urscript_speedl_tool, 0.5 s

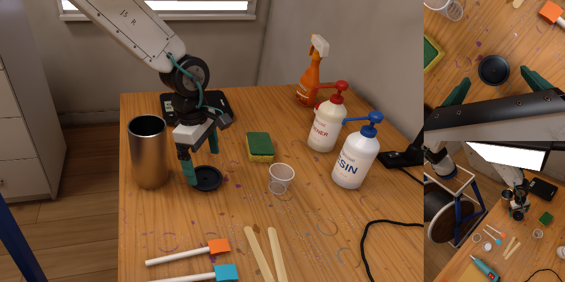R 13 500 533, 22 97 -11, -42 0 -91, 110. Camera 559, 4 63 78, 100 -6 0

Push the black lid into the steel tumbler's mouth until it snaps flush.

speedl(in_tool([-0.008, -0.006, 0.056, 0.00, 0.00, 0.00]), a=5)
rq_move(14)
